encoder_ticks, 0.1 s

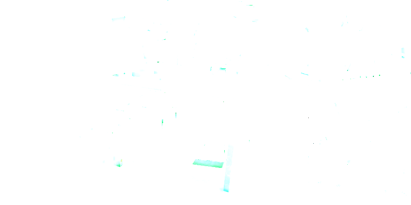R joints 112 27 -90 96 -69 98 -109, 431 -89 179, 0 0 -100, 0 -100 0, 128. L joints 116 62 -84 114 114 -110 -96, 361 281 209, 0 -1 -100, -45 89 -1, 111. Torso joints 298. Base. Camera -231 837 403, 73 -58 -36, -62 -79 1
3321,2352,1028,3136,1260,3163,803,128,3369,2758,1089,3347,3349,795,954,111,298,0,0,2048

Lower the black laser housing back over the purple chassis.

3321,2351,1028,3136,1259,3164,802,128,3362,2813,1096,3364,3339,774,916,103,298,0,0,2048
